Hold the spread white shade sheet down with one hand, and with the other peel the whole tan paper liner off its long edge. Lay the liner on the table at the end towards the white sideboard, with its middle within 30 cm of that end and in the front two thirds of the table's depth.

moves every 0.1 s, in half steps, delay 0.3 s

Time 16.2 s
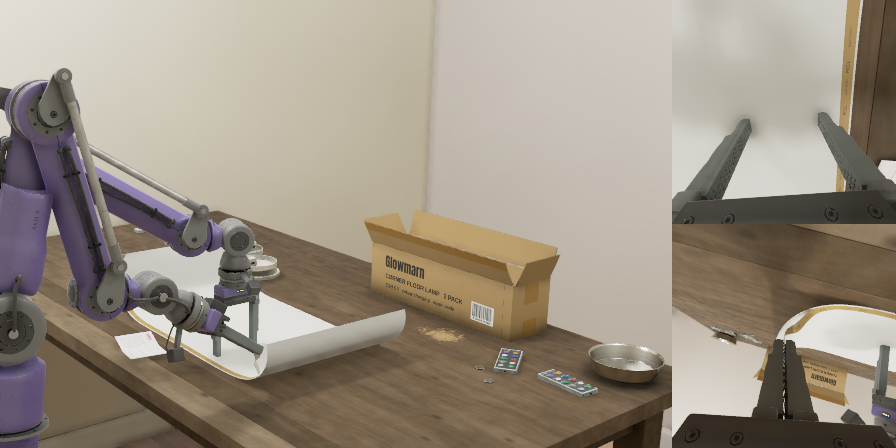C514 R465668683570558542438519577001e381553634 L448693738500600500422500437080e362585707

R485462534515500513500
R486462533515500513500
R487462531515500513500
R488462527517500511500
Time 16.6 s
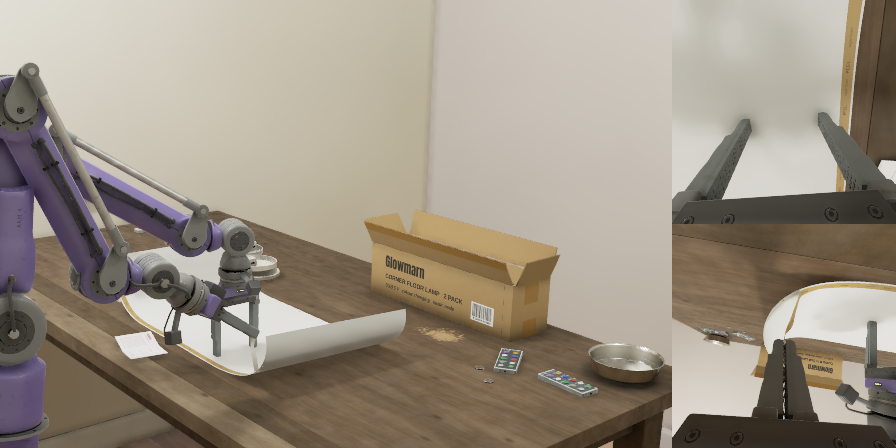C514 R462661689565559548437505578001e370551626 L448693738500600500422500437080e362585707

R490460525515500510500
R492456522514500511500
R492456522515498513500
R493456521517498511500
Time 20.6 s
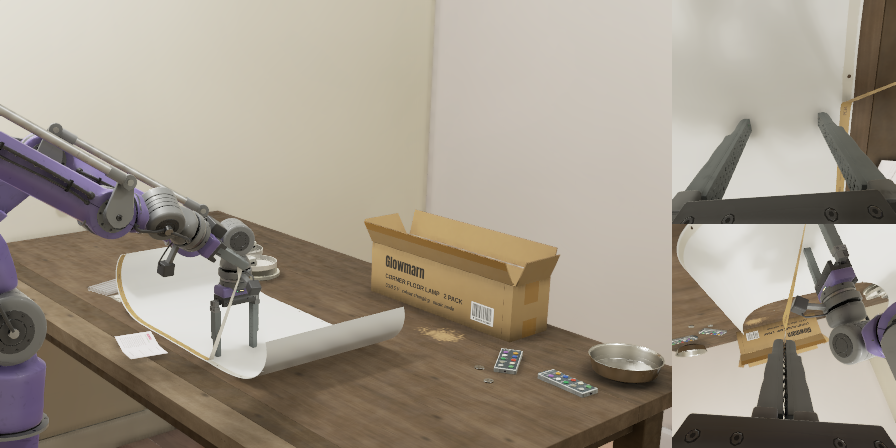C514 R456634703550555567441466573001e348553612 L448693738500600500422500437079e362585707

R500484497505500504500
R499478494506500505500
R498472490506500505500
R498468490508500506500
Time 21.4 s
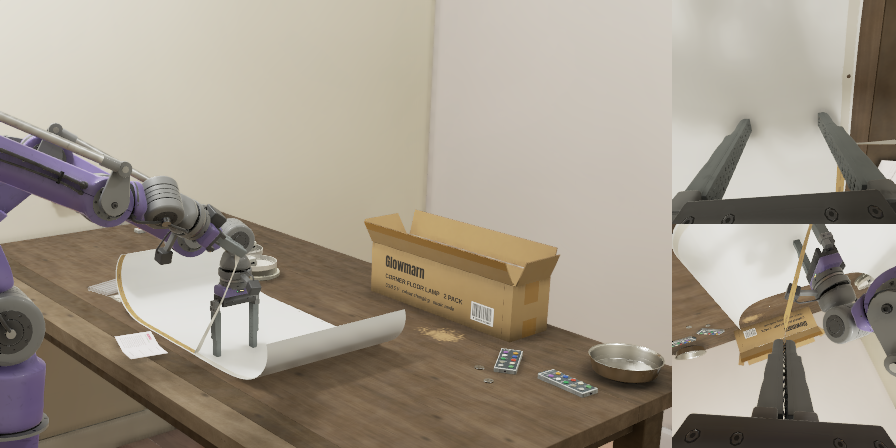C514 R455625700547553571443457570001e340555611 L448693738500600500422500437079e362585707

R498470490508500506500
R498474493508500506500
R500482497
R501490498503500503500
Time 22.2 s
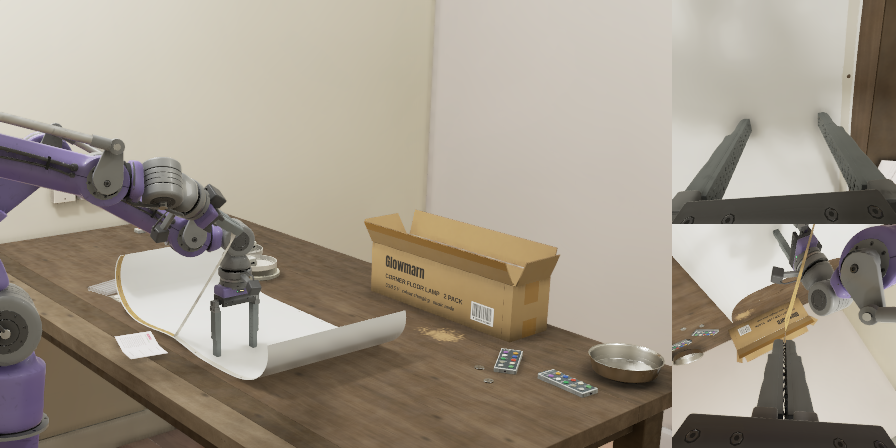C514 R454615697543550575447447566001e334558612 L448693738500600500422500437079e362585707

hold
R500504503
R498506506 L500508500
R494510511 L500506500
R491512514 L502502501
R490512512 L497494503
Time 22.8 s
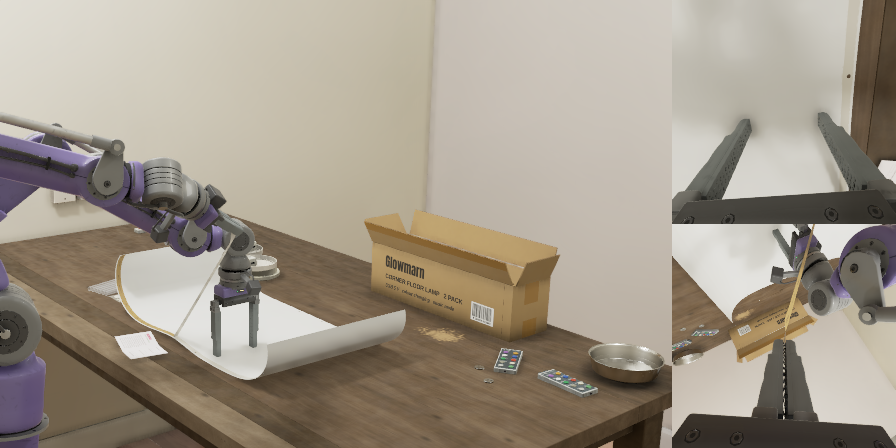C514 R454616697543550575447447566001e334558612 L448693738500600500422500437079e362585707

R491510511 L495486506
R492506509 L489478514
R495500509 L480478525
R494494511497498500500 L467482540
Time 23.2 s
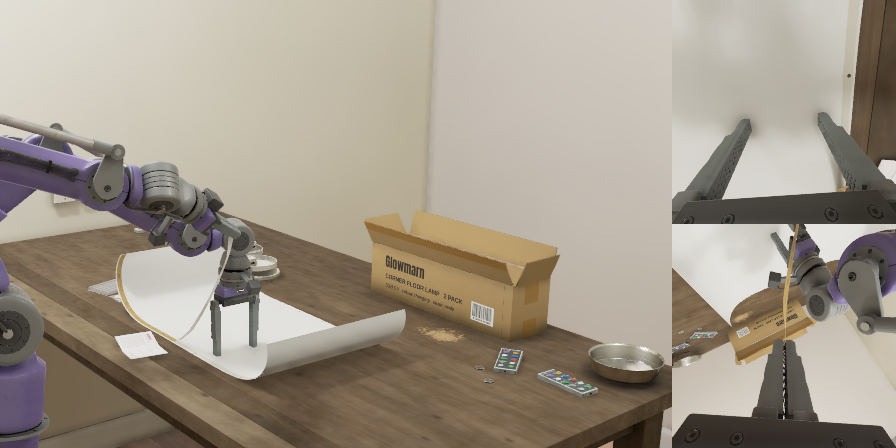C514 R452618700543550575447447566001e335558610 L448692739500600500422500437080e361584707

R489490514494498501500 L455488554
R485488518494498501500 L445494566
R485484521494498501500 L439500574
R485484521494498501500 L436502577
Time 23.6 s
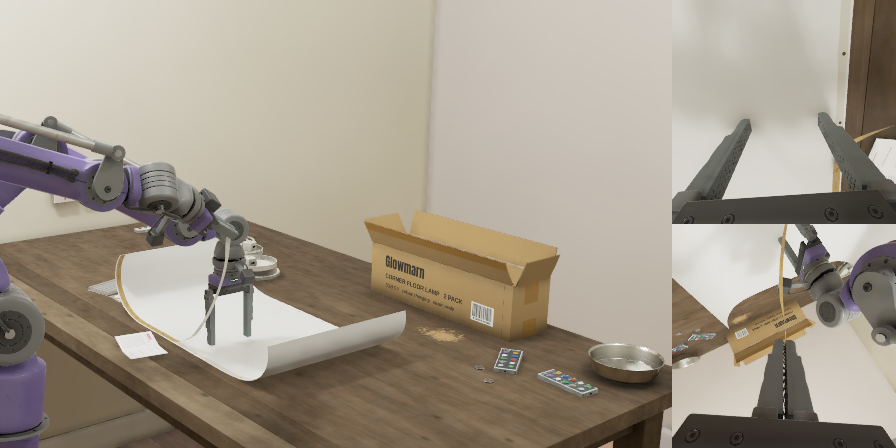C514 R451618702543551575446448566001e336558607 L442687746500600500422500437080e356580709

R485484521494496501500 L436502577
R485484521494496501500 L436502577
R485484521494498501500 L436502577
R485484521496498502500 L436502577
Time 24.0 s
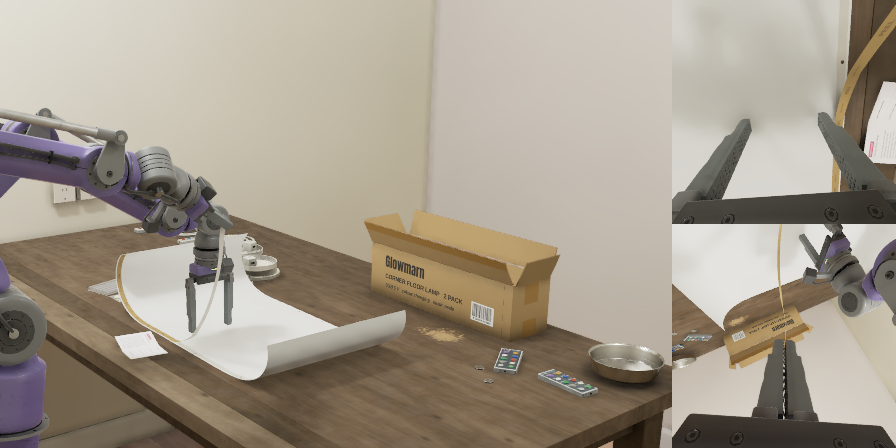C514 R447614706541554573445451568001e338558604 L429687762500600500422500437080e350578715

R484484523496498502500 L439502574
R485484521494498501500 L449506562
R485484521494498501500 L460510548
R485486521493498502500 L476516529
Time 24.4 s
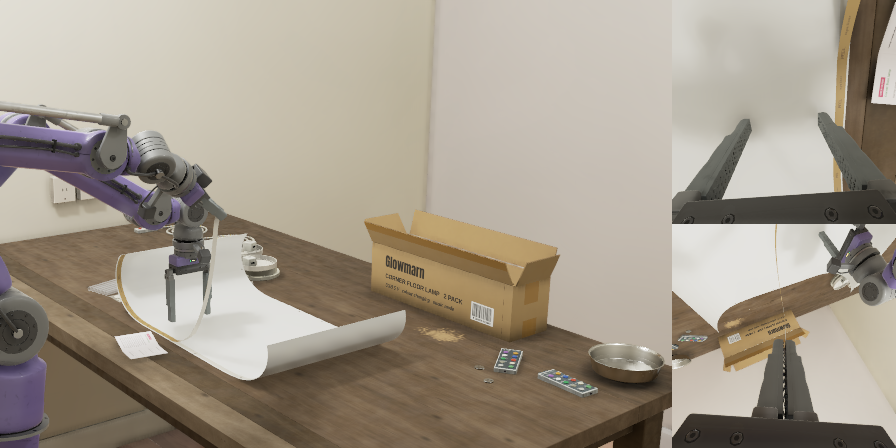C514 R444611711539558572444453569001e341557600 L415687780500600500422500437080e345578721

R485486521493496502500 L487520515
R485484521 L495520506
R485484521496498502500 L499518502
R485484518494498501500 L500512500
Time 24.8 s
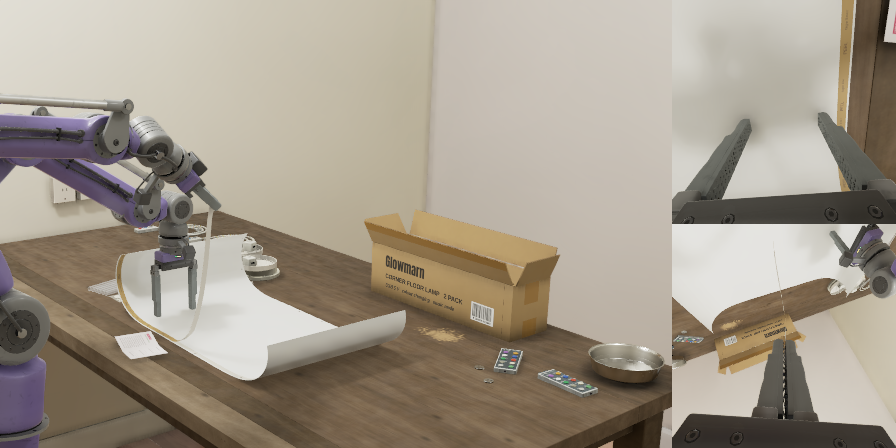C514 R441607716538562569444456570001e345556599 L408690789500600500422500437080e344580725

R487484515494498501500 L500510500
R493480512497498503500
R497474510499498504500
R499466504501498506500
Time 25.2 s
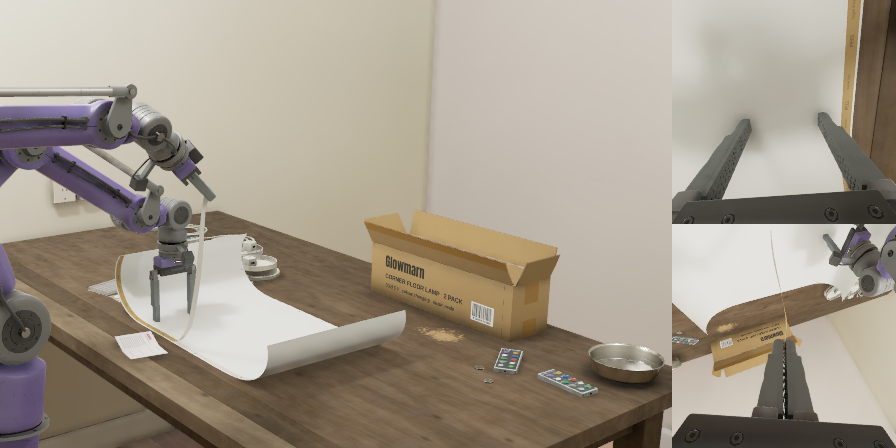C514 R437604720536565567443458571001e349555598 L408693789500600500422500437079e345581725

R500460500501496506500
R500456500502496507500
R502454501501498508500
R503452500501498508500
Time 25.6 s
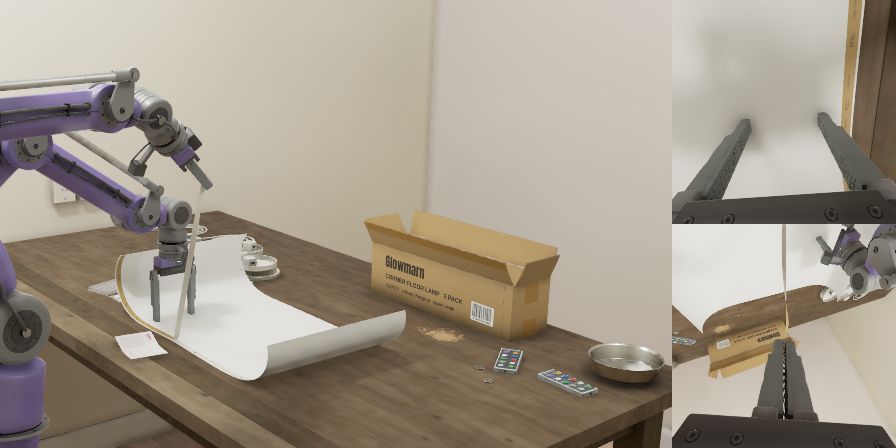C514 R437597721533566567443457570001e350555600 L408693789500600500422500437079e345581725

R503452500502496507500
R504454495502496507500
R509460489502498510500
R517468480504498508500
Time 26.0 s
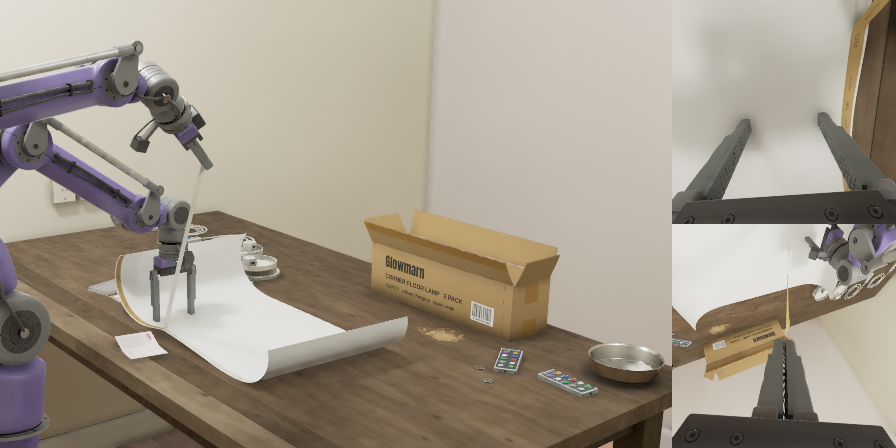C514 R437587721527568569444453568001e350554603 L408693789500600500422500437079e345581725

R524478468505498509500
R530486457507498511500
R537492453507496511500
R539494449505496509500
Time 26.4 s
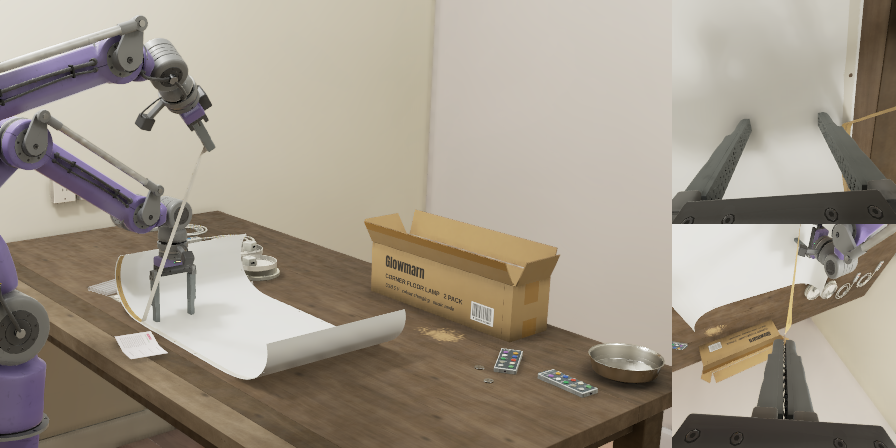C514 R439579717521568571446448566001e348553609 L408693789500600500422500437079e345581725

R538494448505498509500
R536496450507498511500
R536496450507498511500
R536494450505498509500
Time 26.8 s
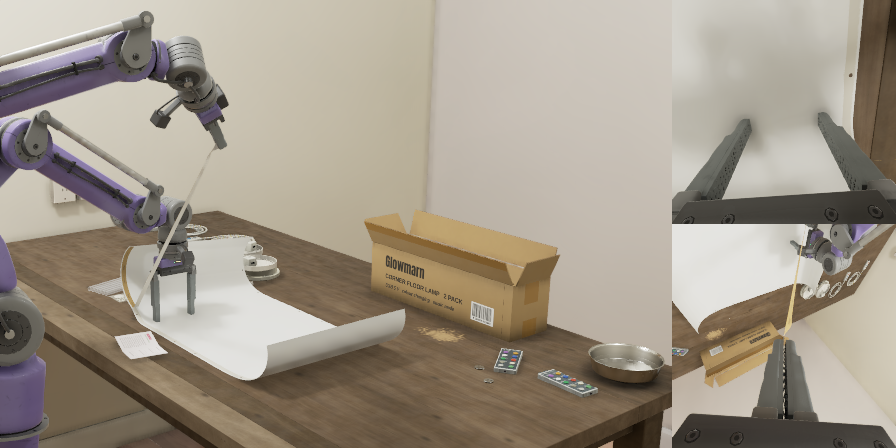C514 R447576706514565574449441562001e346553618 L408693789500600500422500437079e345581725

R536496450505496509500
R535496454505496509500
R530496460504498508500
R521498471503500505500
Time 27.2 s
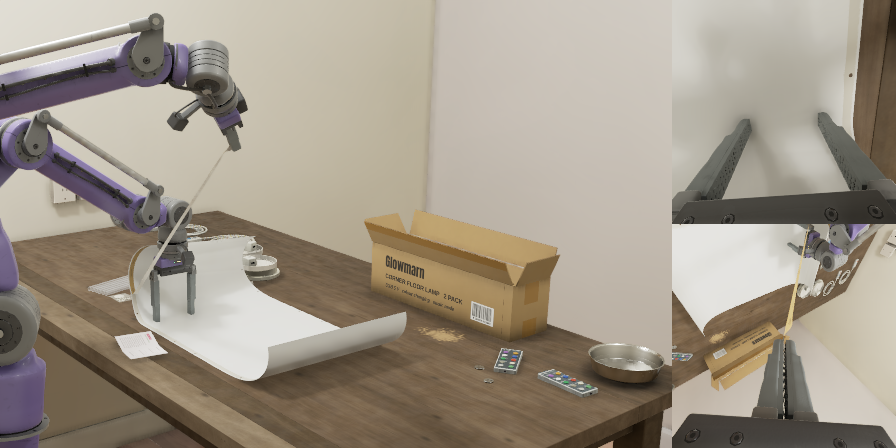C514 R454575694508562578452434558001e351552626 L408693789500600500422500437079e345581725

R513498485502500504500
R507498495
R503500500
hold
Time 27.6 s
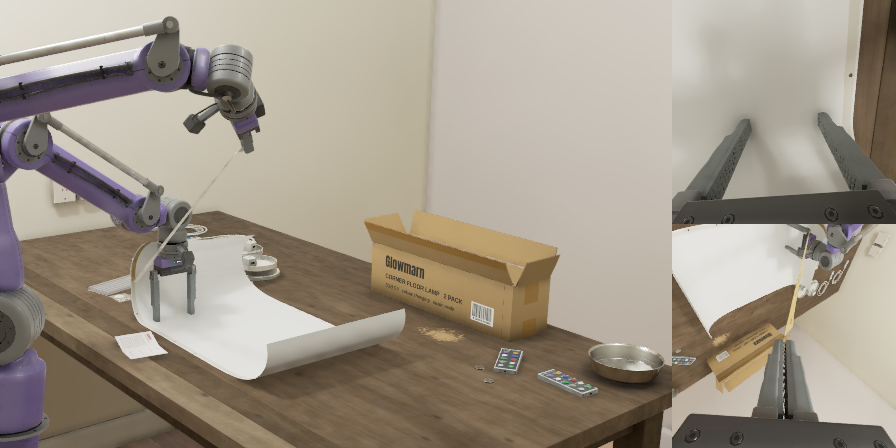C514 R460574686504560580455429555001e356552629 L408693789500600500422500437079e345581725

hold
hold
hold
R504500495
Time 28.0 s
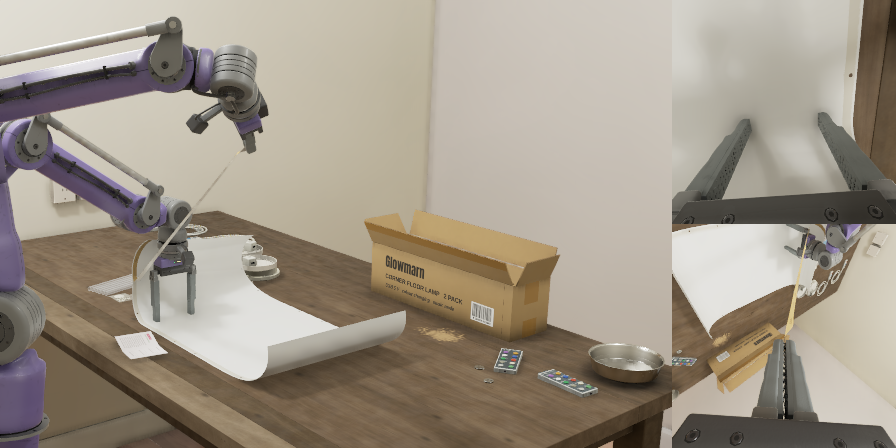C514 R460574686503560580455429555001e356552630 L408693789500600500422500437079e345581725

R509500489
R517502480502500501500
R523504472
R529504465502498501500
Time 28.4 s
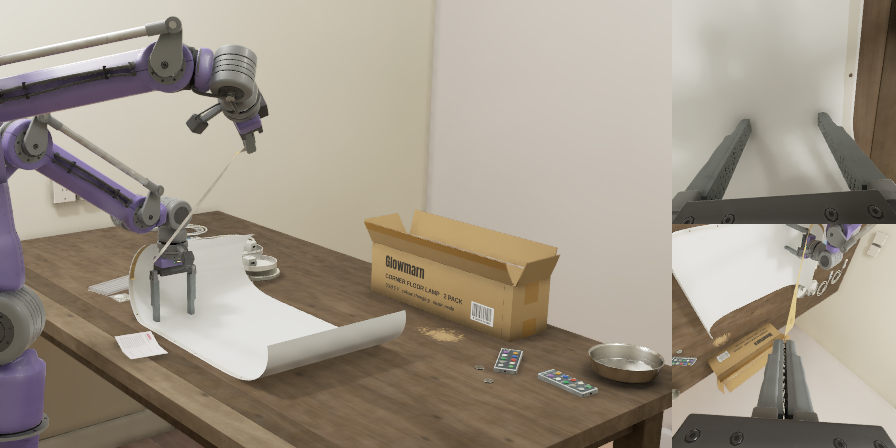C514 R461574685503560580455429555001e357552630 L408693789500600500422500437079e345581725

R533504460500498503500
R536504457500500503500
R537506455502500501500
R536506457502500501500
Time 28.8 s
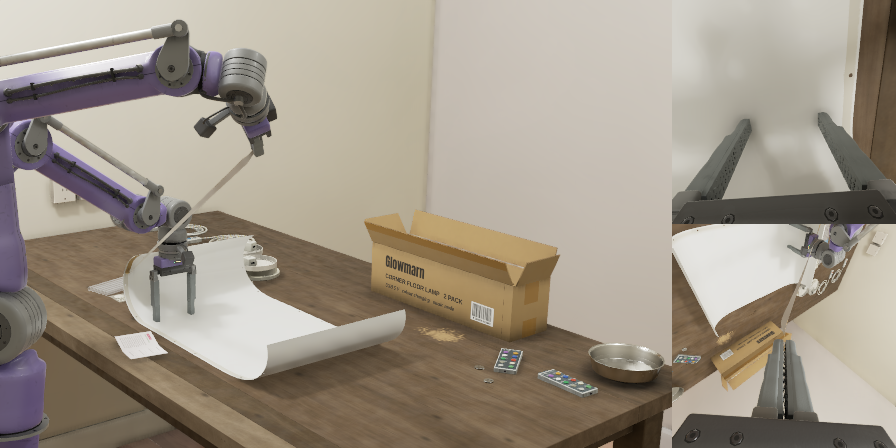C514 R466575678502559581456428554001e363551631 L408693789500600500422500437079e345581725

R534504458502498504500
R536502457
R537504455
R534504456502500501500
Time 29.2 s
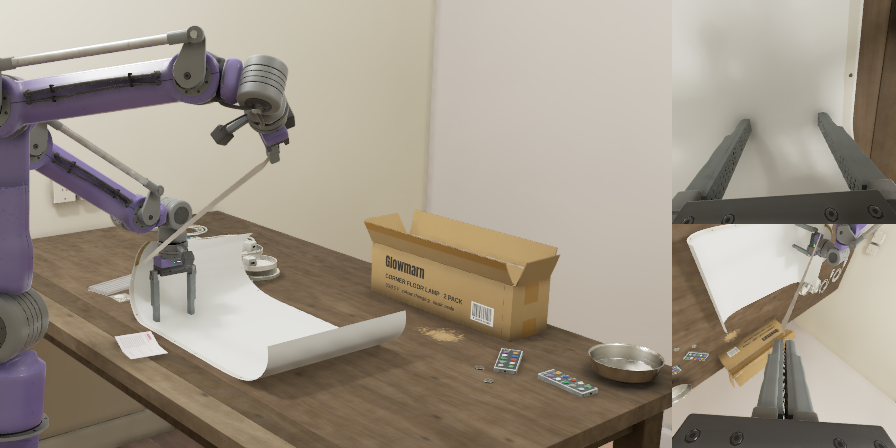C514 R473576668501558581457427553001e372551631 L408693789500600500422500437079e345581725

R533504457
R536504457500500503500
R536504457502500504500
R536504457
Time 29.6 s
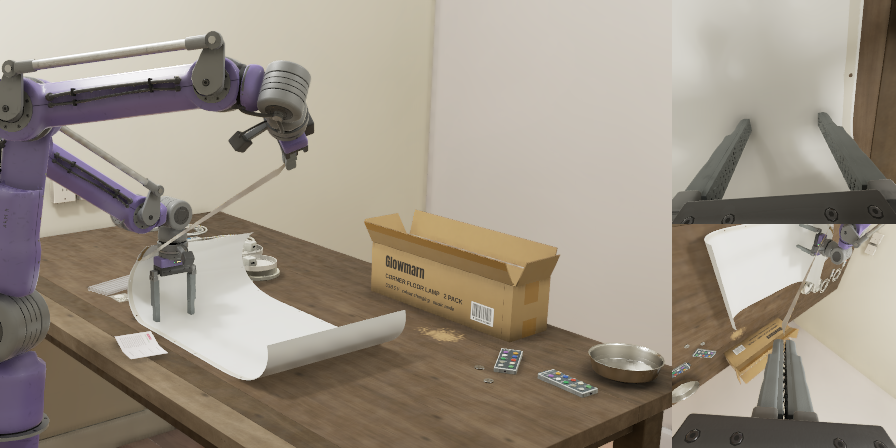C514 R481577658500557582457426552001e382552629 L408693789500600500422500437079e345581725

R533504457502498501500
R531504463
R527504468500500503500
R519502477
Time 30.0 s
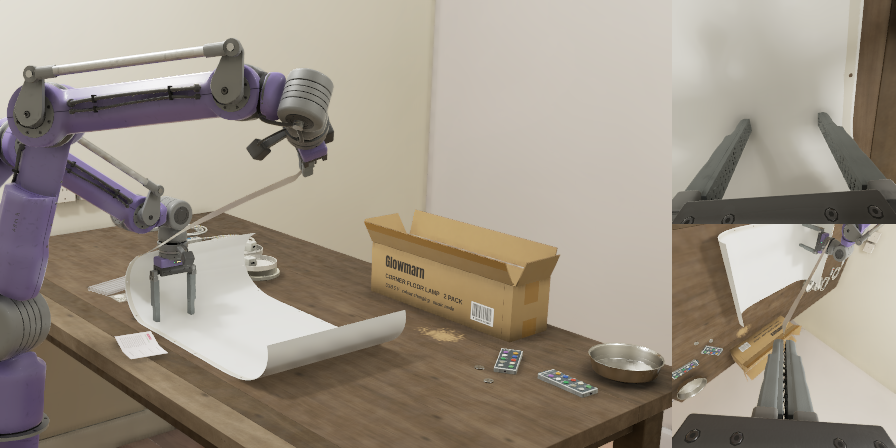C514 R488577648498556583459424551001e392554625 L408693789500600500422500437080e345581725

R511500486
hold
R502500501
hold
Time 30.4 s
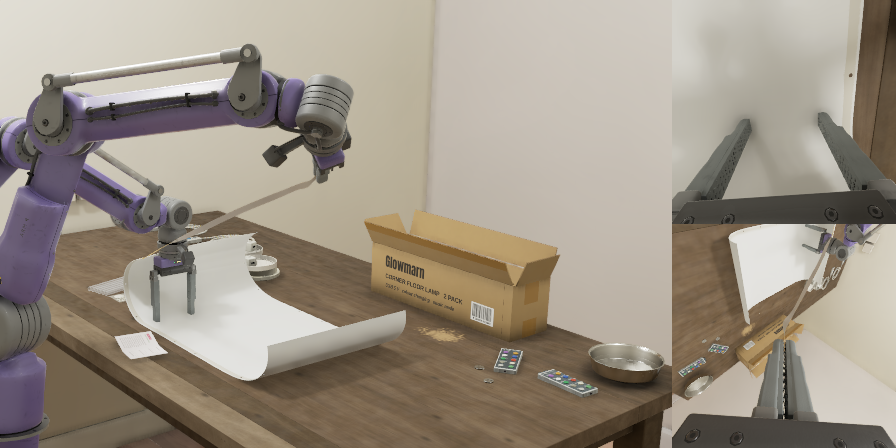C514 R493578641497556583460423550001e398556622 L408693789500600500422500437079e345581725

hold
hold
R501504498
R505508494
R507514488502500501500
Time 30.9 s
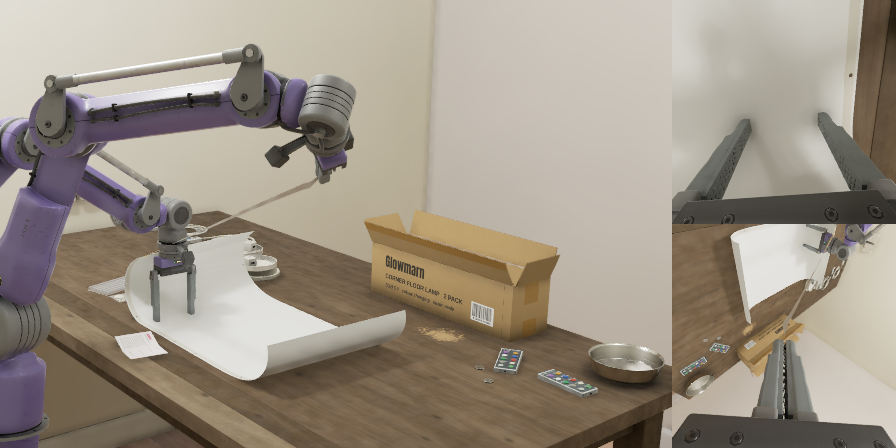C514 R494578641497556583460424550001e398556622 L408693789500600500422500437080e345581725

R510520485
R512526479
R515528476
R515532473502500501500
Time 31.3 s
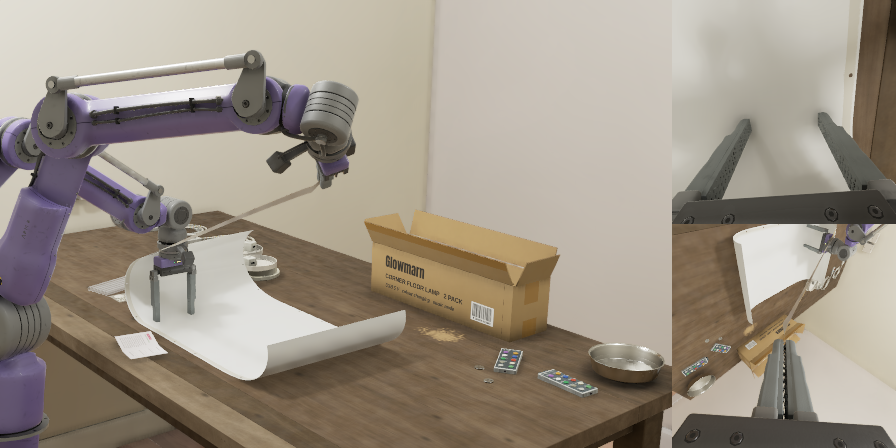C514 R495581638497555583460423550001e399557621 L408693789500600500422500437079e345581725

R515532473
R516532474
R516532474
R515532473502500501500
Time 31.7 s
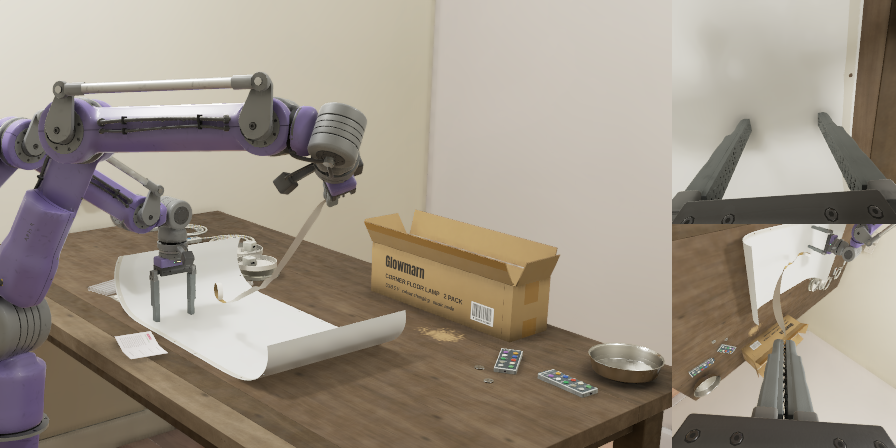C514 R498588632497554584460422549001e403558618 L408693789500600500422500437079e345581725

R515532473
R516530474
R515530476
R512528479
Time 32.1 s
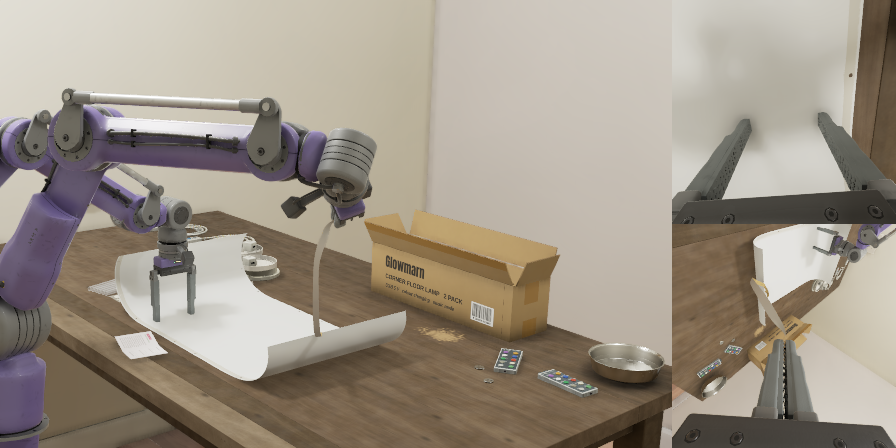C514 R501595626497554584461422548001e408561615 L408693789500600500422500437079e345581725

R510524482500500503500
R507516488
R506508492
R503504497
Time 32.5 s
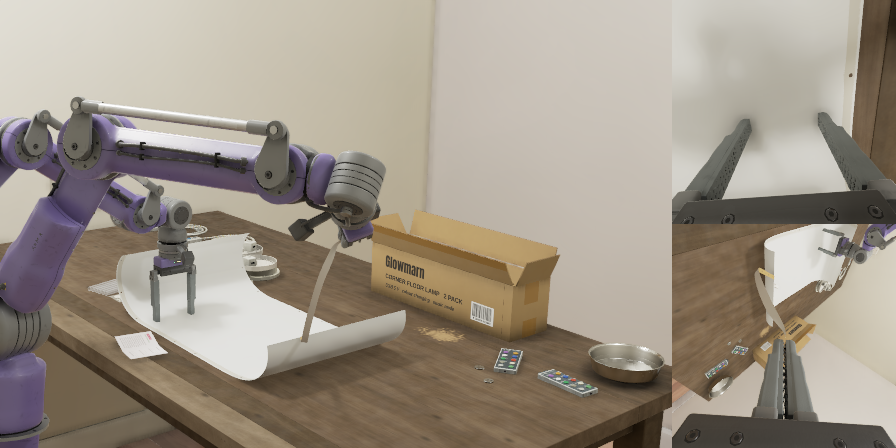C514 R504601621496553584461421548001e412563612 L408693789500600500422500437079e345581725

hold
hold
hold
hold
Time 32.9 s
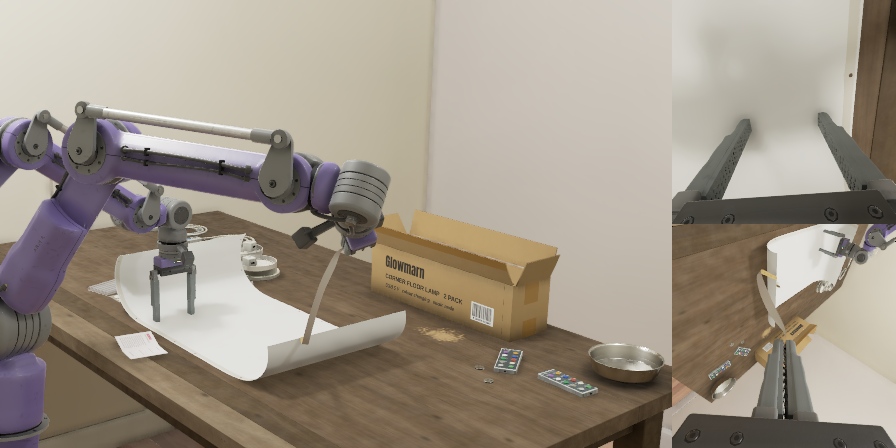C514 R504602619496553585462421548001e413564611 L408693789500600500422500437079e345581725

hold
hold
hold
hold
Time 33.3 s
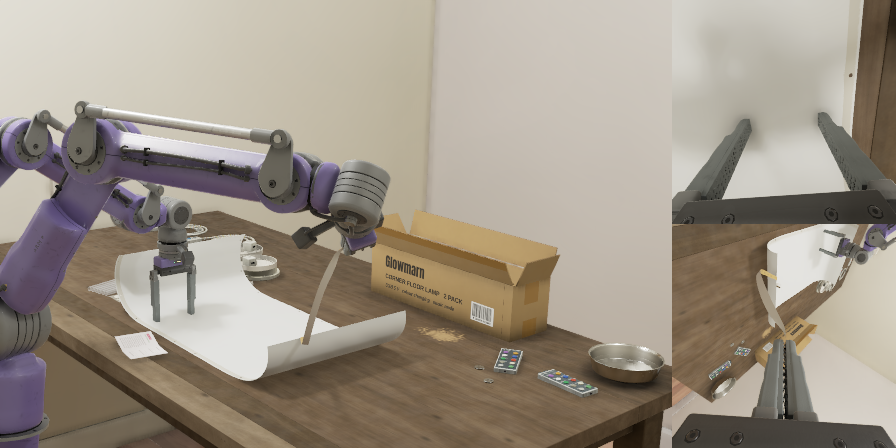C514 R504602619496553584462421548001e413564611 L408693789500600500422500437079e345581725

hold
hold
hold
hold
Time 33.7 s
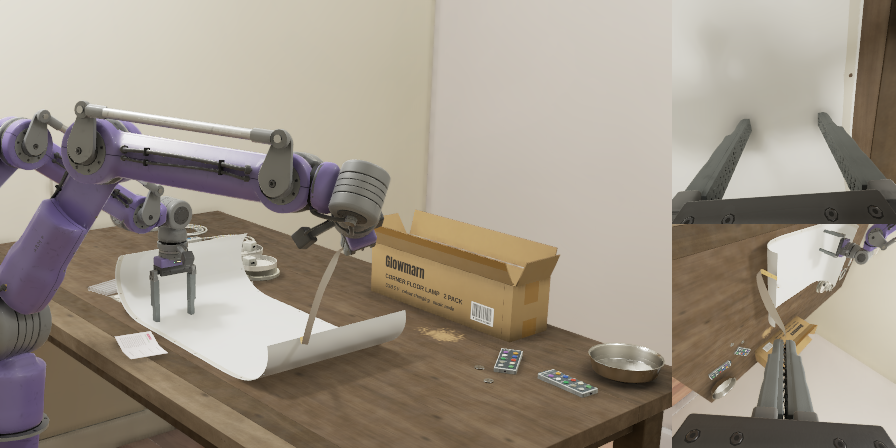C514 R504602620496553584462421548001e413564611 L408693789500600500422500437079e345581725

hold
hold
hold
hold
